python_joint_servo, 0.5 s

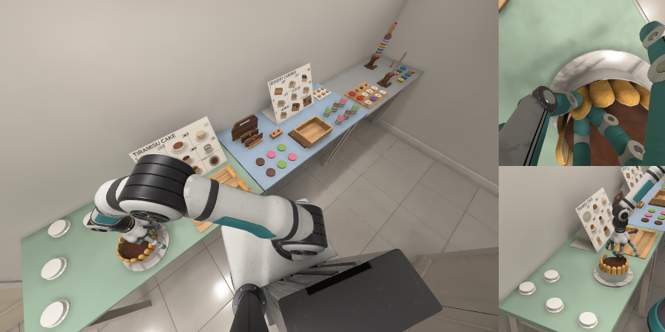R joints -68 49 88 -2 47 -37, 288 538 103, 0 -7 -100, -28 96 -7, 9, tips 0 -13 147, 90 -29 144, 7 9 147, -7 10 146, -90 -29 145. Torso joints 756. Base. Camera 7 169 888, 51 -17 -84, -31 -95 0
arm.servo_j([-1.179, 0.859, 1.529, -0.032, 0.820, -0.648])
arm.gripper.move(0.009)
arm.move_thumb(0.000, -0.013, 0.147)
arm.move_index(0.090, -0.029, 0.144)
arm.move_middle(0.007, 0.009, 0.147)
arm.move_ring(-0.007, 0.010, 0.146)
arm.move_little(-0.090, -0.029, 0.145)
torso.move(0.756)
base.move(0.000, 0.000, 0.000)

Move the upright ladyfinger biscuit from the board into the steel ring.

arm.servo_j([-1.177, 0.862, 1.539, -0.027, 0.796, -0.653])
arm.gripper.move(0.010)
arm.move_thumb(0.000, -0.014, 0.147)
arm.move_index(0.089, -0.029, 0.145)
arm.move_middle(0.007, 0.010, 0.147)
arm.move_ring(-0.007, 0.011, 0.146)
